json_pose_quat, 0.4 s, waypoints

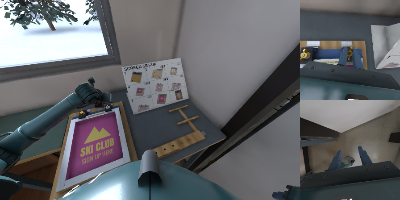R 120 -489 -9, 16 -19 -97, -77 -64 -1, 50. L 533 256 101, 60 10 -80, 15 -99 -1, 17. Base. Head 0 43. Camera 112 0 507, 73 0 -68, 0 -100 0
{"right": {"position": [0.120, -0.489, -0.009], "rotation": [0.050, 0.897, -0.423, 0.115], "gripper": 0.050}, "left": {"position": [0.533, 0.256, 0.101], "rotation": [0.027, -0.945, -0.071, -0.317], "gripper": 0.017}, "base": [0.000, 0.000, 0.000], "head": [0.000, 0.750]}

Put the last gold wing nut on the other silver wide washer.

{"left": {"position": [0.534, 0.258, 0.096], "rotation": [0.031, -0.944, -0.075, -0.319], "gripper": 0.000}}
